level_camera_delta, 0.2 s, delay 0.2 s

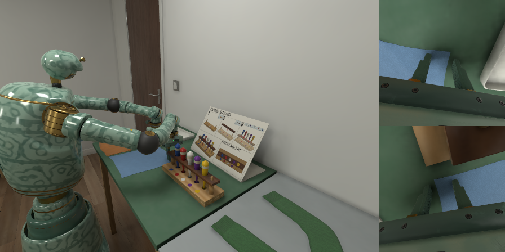R -84 500 921, 4 99 -11, -82 -3 -57, 41. L -209 501 1096, -2 100 0, 83 2 56, 42. Base. Camera 520, 1 32 95, 100 -2 0

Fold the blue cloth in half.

R494508496500500500479 L494508496500500500479 B500500500
